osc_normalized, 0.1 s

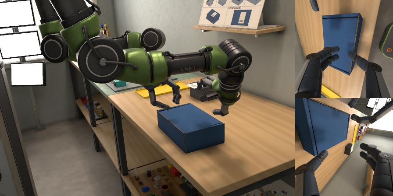R 566 -72 977, 2 87 -49, -22 48 85, 80, tips 0 -49 146, 12 48 146, -12 48 147. L 460 16 951, 47 -5 -88, -88 -2 -47, 21, tips 0 19 145, 12 -19 146, -12 -19 146. Base. Camera 129 -853 1301, 26 91 -33, 95 -30 -9

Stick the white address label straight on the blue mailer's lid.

[0.003, 0.042, -0.003, -0.029, 0.041, 0.002, -0.26, 0.000, 0.000, 0.000, 0.000, 0.000, 0.000, 0.000, 0.000, 0.000, 0.006, 0.141, 0.050, -0.015, -0.047, 0.013, 0.73, 0.000, 0.035, 0.013, 0.000, -0.022, 0.010, 0.000, -0.025, 0.009, 0.000, 0.000, 0.000]
